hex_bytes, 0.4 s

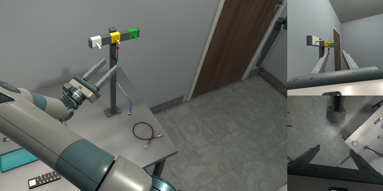R 428 395 497, 0 100 0, -90 0 43, 128. L -87 648 762, 62 -30 73, 74 -10 -67, 60. Camera 1135, 6 73 68, 100 -9 0

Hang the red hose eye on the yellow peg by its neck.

8047FB7FE800800800000812813800800800800881
